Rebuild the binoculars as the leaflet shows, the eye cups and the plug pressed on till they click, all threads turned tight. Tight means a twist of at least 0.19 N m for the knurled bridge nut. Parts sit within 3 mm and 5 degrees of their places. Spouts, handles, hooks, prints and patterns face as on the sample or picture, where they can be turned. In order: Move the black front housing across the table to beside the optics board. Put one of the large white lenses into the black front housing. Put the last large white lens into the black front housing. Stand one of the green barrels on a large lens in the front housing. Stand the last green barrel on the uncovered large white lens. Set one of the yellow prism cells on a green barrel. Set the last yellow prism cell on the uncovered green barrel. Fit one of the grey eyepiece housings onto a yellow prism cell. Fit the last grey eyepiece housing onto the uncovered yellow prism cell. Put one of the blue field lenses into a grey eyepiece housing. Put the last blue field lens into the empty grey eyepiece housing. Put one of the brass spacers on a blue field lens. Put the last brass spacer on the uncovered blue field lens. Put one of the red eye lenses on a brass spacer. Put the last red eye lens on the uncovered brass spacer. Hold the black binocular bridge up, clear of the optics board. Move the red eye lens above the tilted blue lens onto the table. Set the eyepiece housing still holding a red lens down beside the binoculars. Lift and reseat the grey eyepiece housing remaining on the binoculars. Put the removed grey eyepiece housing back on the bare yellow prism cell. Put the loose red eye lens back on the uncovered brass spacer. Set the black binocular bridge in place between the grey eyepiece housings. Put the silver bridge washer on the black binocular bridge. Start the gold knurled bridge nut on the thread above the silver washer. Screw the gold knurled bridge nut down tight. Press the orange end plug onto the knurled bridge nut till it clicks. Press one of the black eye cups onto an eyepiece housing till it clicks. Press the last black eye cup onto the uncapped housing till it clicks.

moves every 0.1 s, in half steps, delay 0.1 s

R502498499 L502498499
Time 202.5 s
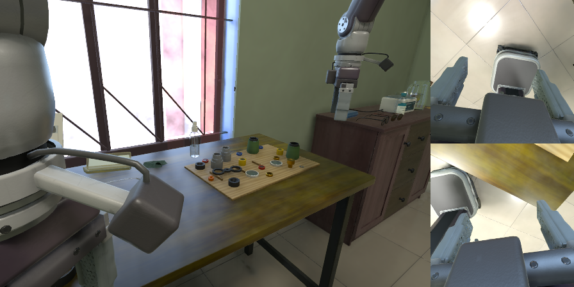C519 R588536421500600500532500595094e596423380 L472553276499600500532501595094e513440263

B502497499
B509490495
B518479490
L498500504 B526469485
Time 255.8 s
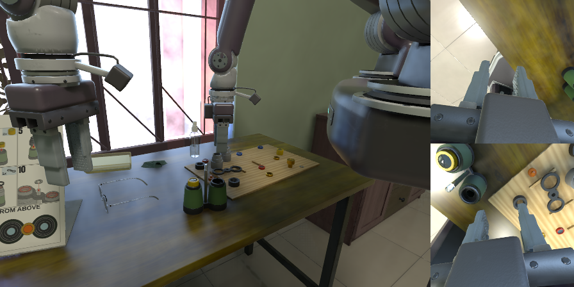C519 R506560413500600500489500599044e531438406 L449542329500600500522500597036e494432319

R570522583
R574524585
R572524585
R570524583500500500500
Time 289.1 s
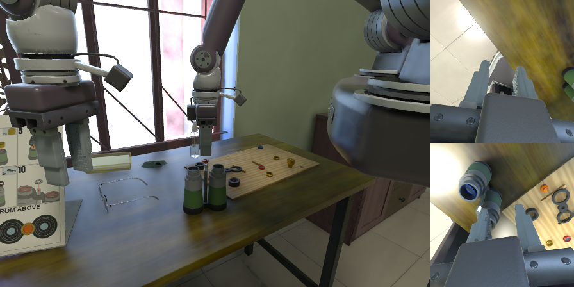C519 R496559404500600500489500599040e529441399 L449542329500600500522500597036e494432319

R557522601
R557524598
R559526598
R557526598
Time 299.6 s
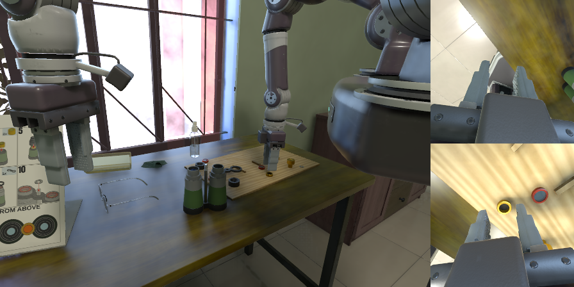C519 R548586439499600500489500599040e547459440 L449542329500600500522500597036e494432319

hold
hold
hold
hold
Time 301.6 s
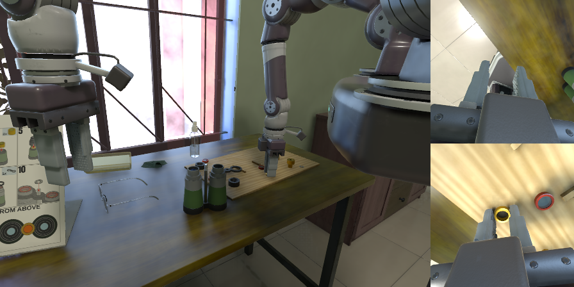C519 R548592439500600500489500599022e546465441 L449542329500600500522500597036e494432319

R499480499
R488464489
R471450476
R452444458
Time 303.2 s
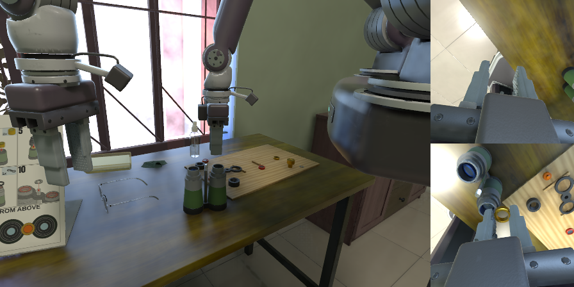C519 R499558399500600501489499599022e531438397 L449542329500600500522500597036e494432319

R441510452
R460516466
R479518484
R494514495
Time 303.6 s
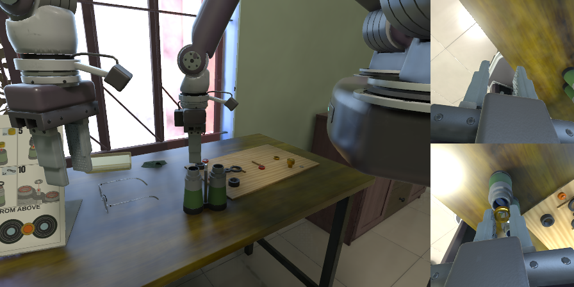C519 R488560390500600500489500599022e526444390 L449542328500600500522500597036e494432319

R500508500
hold
hold
hold
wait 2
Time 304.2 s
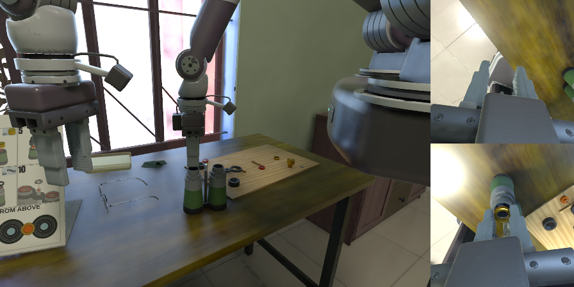C519 R487562390500600500489500599022e525446389 L449542328500600500522500597036e494432319

R504498501
hold
R503498503
hold
hold
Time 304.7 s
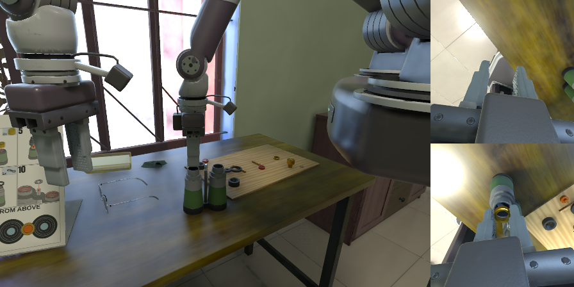C519 R487562390500600500489500599022e525446389 L449542328500600500522500597036e494432319

R503504500
R506512500
R506514500
R503512500500500500514
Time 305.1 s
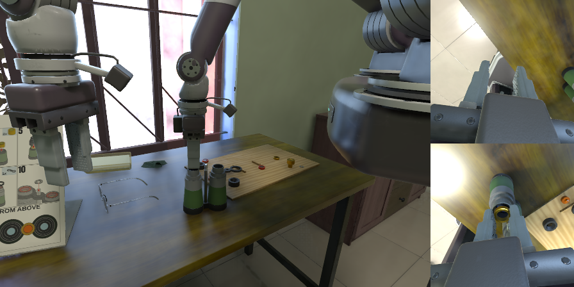C519 R488564390500600500489500599022e525447389 L449542329500600500522500597036e494432319

hold
hold
hold
hold
R503486503
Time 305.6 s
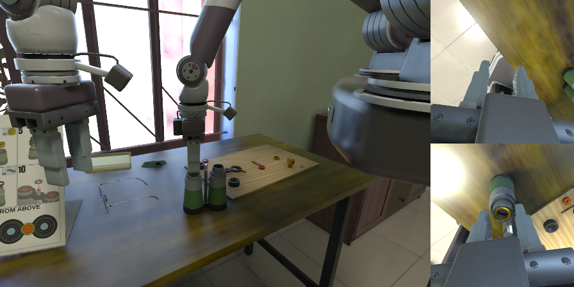C519 R488565390500600500489500599036e524448389 L449542329500600500522500597036e494432319

R507474507
R521466522
R537470539
R555480561
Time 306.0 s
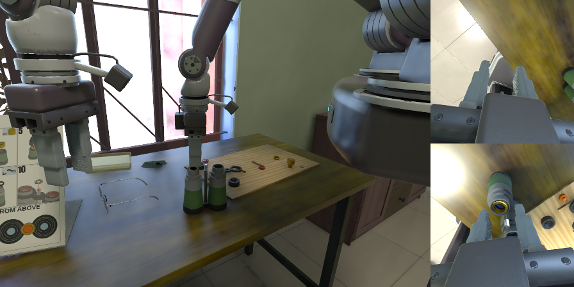C519 R489561392500600500489500599036e526444391 L449542328500600500522500597036e494432319

R568494576500500500504
R574506582
R576516583
R574522582
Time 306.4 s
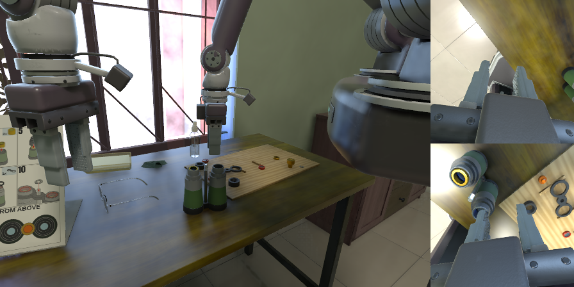C519 R502559406499600500489500599040e532439401 L449542329500600500522500597036e494432319

R574528582
R574530582
R573530580
R573530580
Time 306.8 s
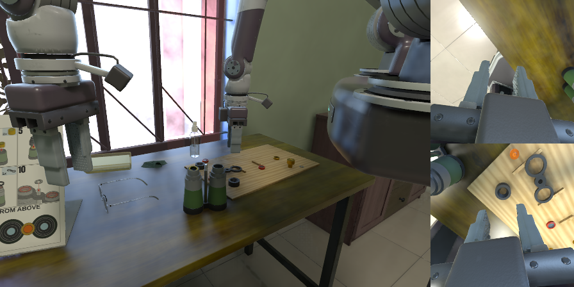C519 R516564423499600500489500599040e536441415 L449542329500600500522500597036e494432319

R574532582
R573532580
R573530580
R573530580
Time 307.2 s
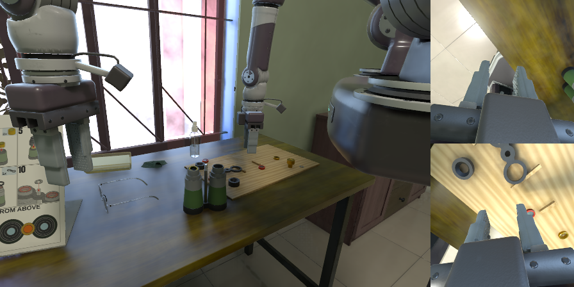C519 R531571440500600500489500599040e543446431 L449542329500600500522500597036e494432319

R571530582500500500500
R569530582
R570532583
R571530579
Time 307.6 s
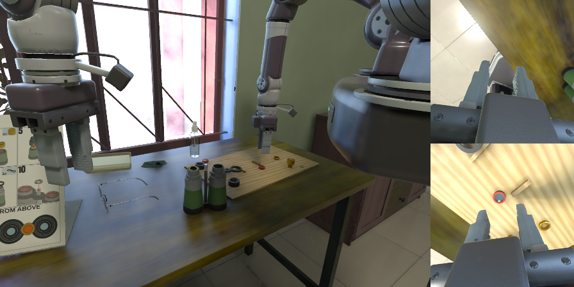C519 R546577457500600499489501599040e554452445 L449542329500600500522500597036e494432319

R565528574
R556524563
R543522548
R528520531
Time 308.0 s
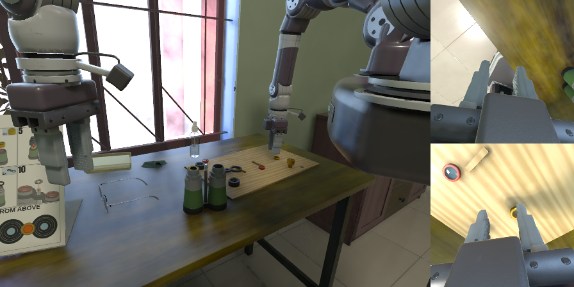C519 R559584472500600499489501599040e567459456 L449542329500600500522500597036e494432319

R513516515
R504510504
hold
R501498499
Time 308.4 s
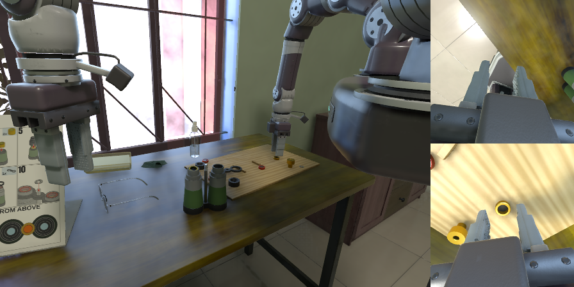C519 R563587476500600500489500599040e570463458 L449542329500600500522500597036e494432319

hold
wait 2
R500498497
hold
R500498497
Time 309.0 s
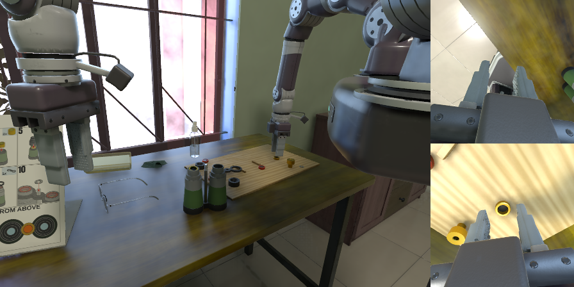C519 R563587476500600500489500599040e570463458 L449542329500600500522500597036e494432319

hold
hold
R501510499
R503520500
R503522500
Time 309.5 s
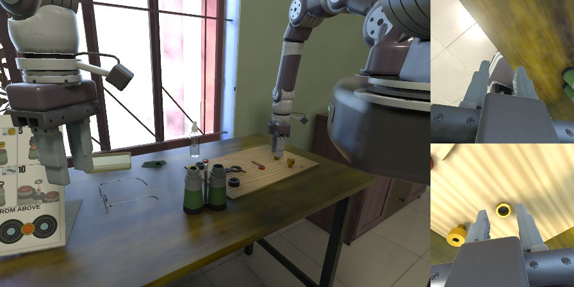C519 R563589476500600500489500599040e569464458 L449542329500600500522500597036e494432319

R503516500
R501508499
hold
hold
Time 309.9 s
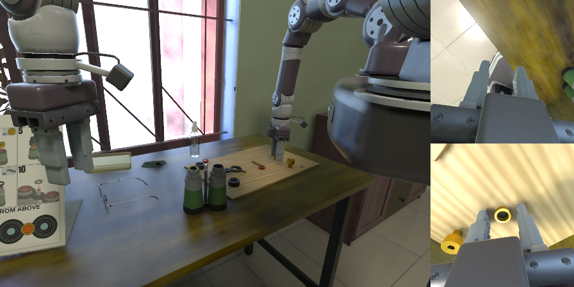C519 R563592476500600500489500599040e569467459 L449542329500600500522500597036e494432319

R501498499500500500460
hold
hold
hold
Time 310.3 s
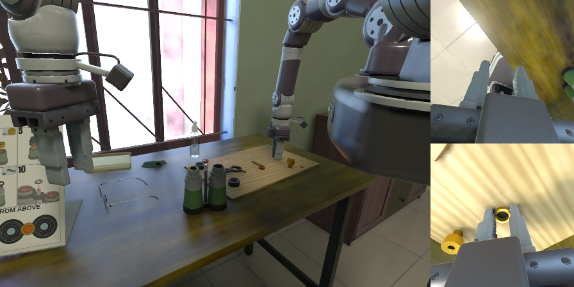C519 R563592476500600500489500599022e569468459 L449542329500600500522500597036e494432319

R501496499
R500486497
R497474494
R485462475
R470454456
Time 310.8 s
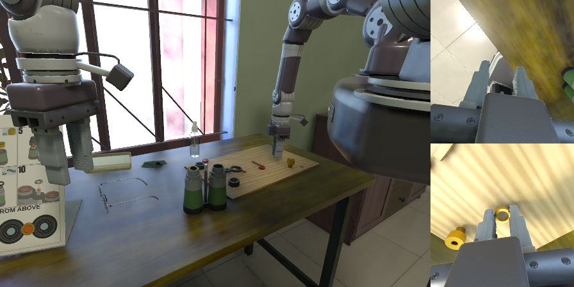C519 R562589476500600500489500599022e569465459 L449542329500600500522500597036e494432319

R455456434
R443464418
R438468411
R438468411
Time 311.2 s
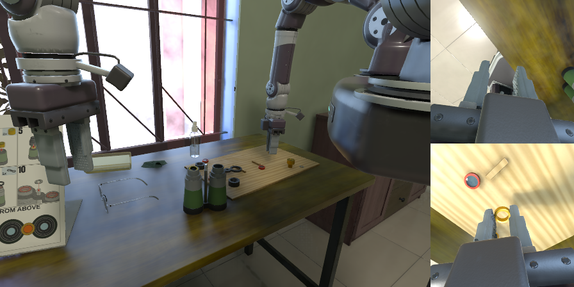C519 R552581462500600500489500599022e561456451 L449542329500600500522500597036e494432319

R438468411
R438468413500500500500
R437468412
R435468414e451472417
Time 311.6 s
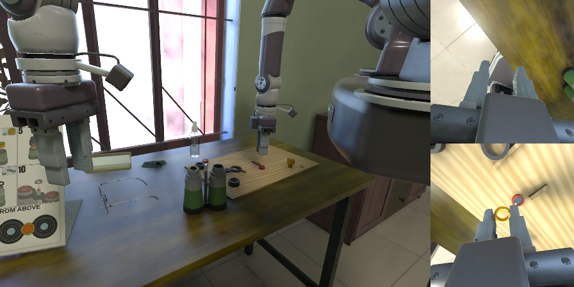C519 R539574443500600500489500599022e548449438 L449542329500600500522500597036e494432319

R435468414e458474413
R437468415e465476414
R437466415e469476415
R435468414e475478418
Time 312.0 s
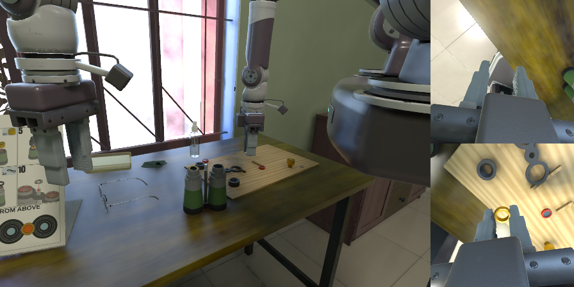C519 R526568425500600500489500599022e539443421 L449542329500600500522500597036e494432319

R435468411
R437470412
R440470415
R444474422
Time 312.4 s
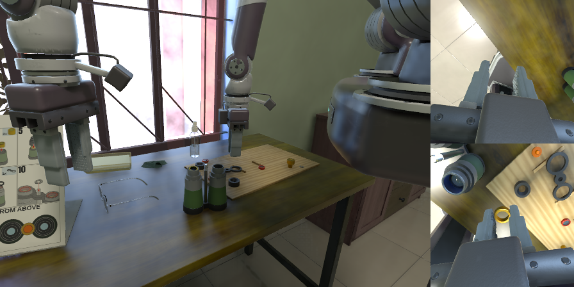C519 R513562407500600501489499599022e534439404 L449542329500600500522500597036e494432319

R453484433
R465498449
R479508470
R492514488
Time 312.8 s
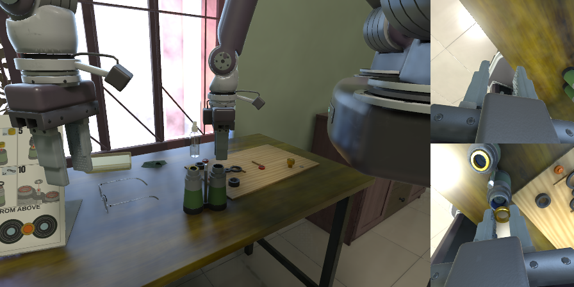C519 R504560395500600500489500599022e532438393 L449542328500600500522500597036e494432319

R499510499
hold
hold
hold
hold
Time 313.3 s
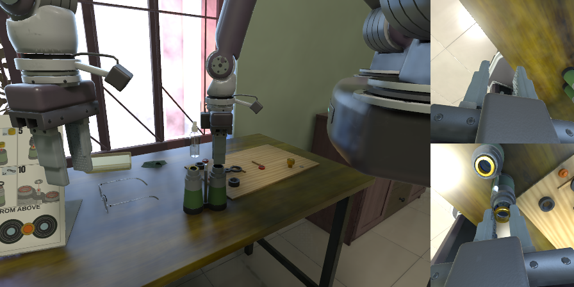C519 R503562394500600500489500599022e531440393 L449542329500600500522500597036e494432319

hold
R503500503
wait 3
R503504500
R501512501
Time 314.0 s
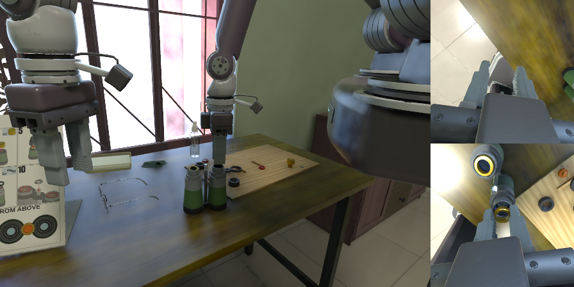C519 R503562394500600500489500599022e530440393 L449542329500600500522500597036e494432319

R501514501
R501512501500500500514
hold
hold
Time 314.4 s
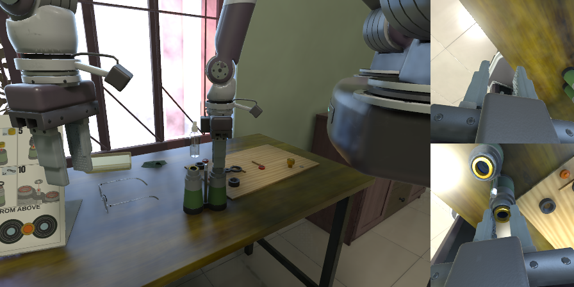C519 R503565394500600500489500599036e529443393 L449542329500600500522500597036e494432319

hold
hold
R501488501
R503476503
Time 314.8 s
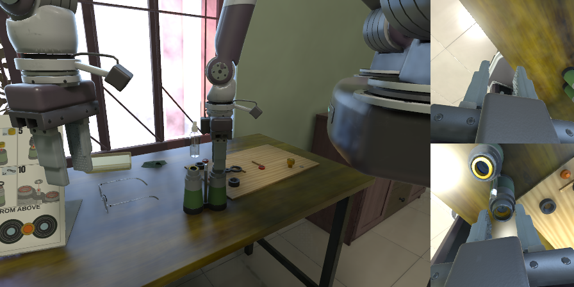C519 R503565394500600500489500599036e529443393 L449542329500600500522500597036e494432319

R507472510500496500500
R516476521500490500500
R528488537500480500500
R539500552500472500504
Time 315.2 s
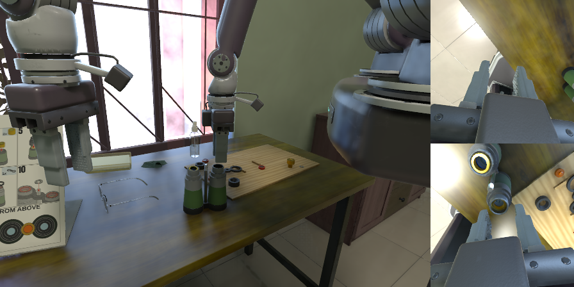C519 R504560396500600500486500599036e532439394 L449542328500600500522500597036e494432319

R548514566500466500500
R551524571500464500500
R553532573500462500500
R554534571500462500500
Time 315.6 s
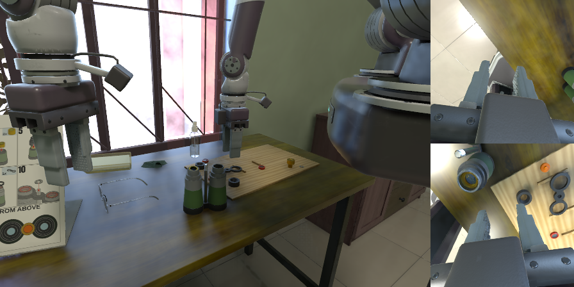C519 R513563409500600499464500593040e534439404 L449542329500600500522500597036e494432319

R554536571501462501500
R554536571501464501500
R553536573501464501500
R553538573500462500500
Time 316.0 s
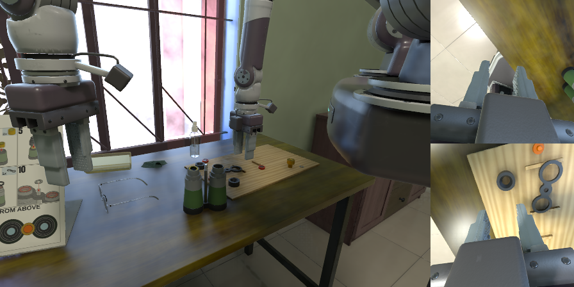C519 R524570424500600499440500580040e537445418 L449542329500600500522500597036e494432319

R553538573500462500500
R553536573500462500500
R551536571501464501500
R547534567501466501500
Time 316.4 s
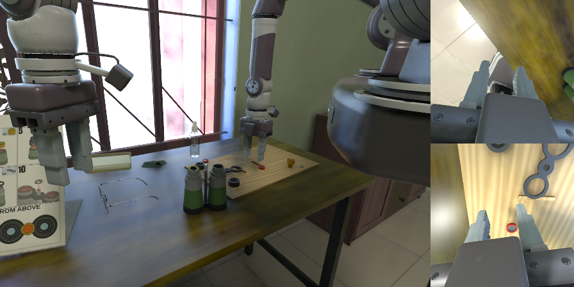C519 R534578439500600500421500561040e542452433 L449542329500600500522500597036e494432319

R538528559500470500500
R530522547500476500500
R517518529500486500500
R506516517501494501500
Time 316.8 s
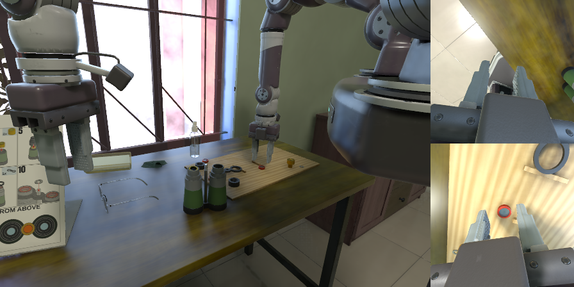C519 R543585451500600500410500543040e549458445 L449542329500600500522500597036e494432319

R499508507
hold
R500498500
hold
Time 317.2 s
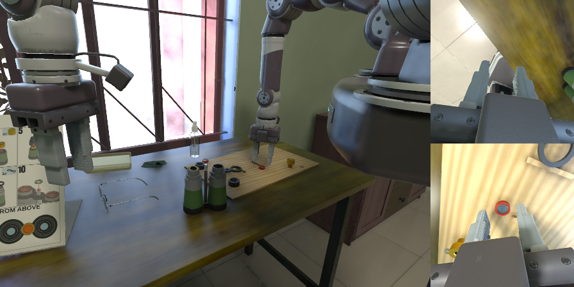C519 R544587453500600500408500540040e550461446 L449542329500600500522500597036e494432319

hold
R501510501
R501520501
R503522500
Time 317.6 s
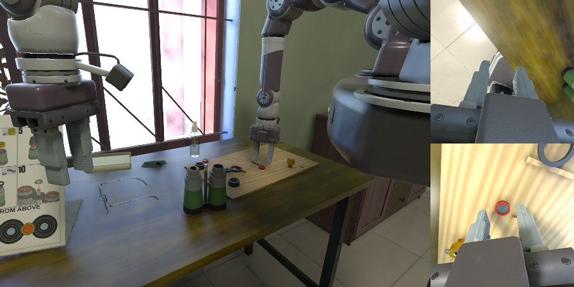C519 R544588453500600500409500540040e550461446 L449542329500600500522500597036e494432319

R501518499
hold
hold
hold
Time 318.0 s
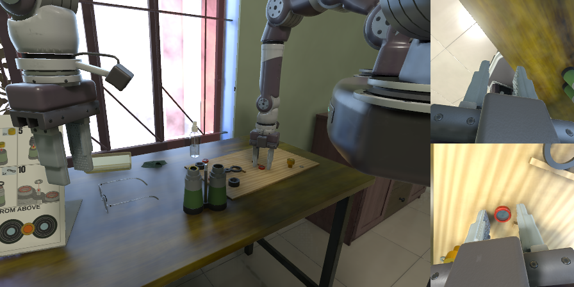C519 R544592453500600500409500540040e550465446 L449542329500600500522500597036e494432319

R501498499500500500460
hold
hold
hold
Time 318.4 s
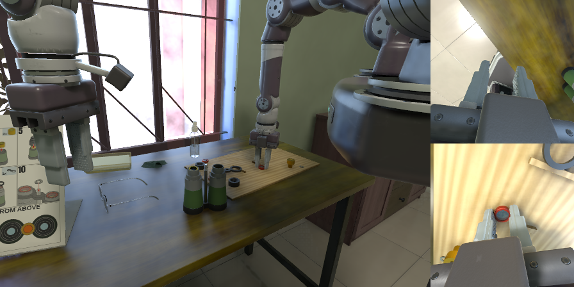C519 R544592453500600500409500540022e550465446 L449542329500600500522500597036e494432319

hold
R501488499
R498474496
R485458481500502500500
R470450464500506500500
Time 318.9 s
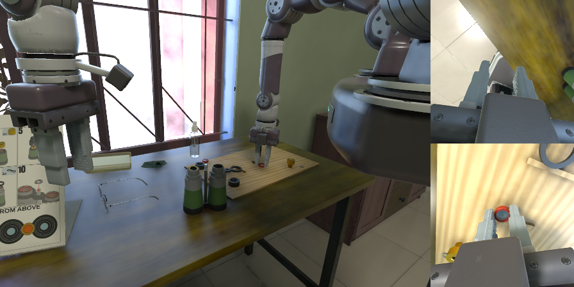C519 R543588453500600500409500541022e550463446 L449542329500600500522500597036e494432319

R454450444500512500500
R445454430499514499500
R440458423500514500500
R440460420500514500500
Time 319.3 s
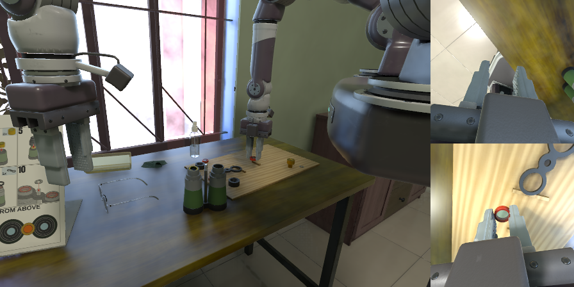C519 R532578442500600500412500548022e542453436 L449542329500600500522500597036e494432319

R437460421500516500500
R437458421499516499500
R437458423499514501500
R436458425499514501500
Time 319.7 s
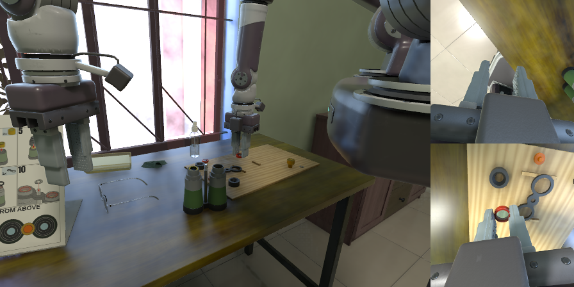C519 R519570426500600501418500557022e534445420 L449542329500600500522500597036e494432319

R433458425499514501500
R433458425499516499500
R434462424499516499500
R432468424499516501500
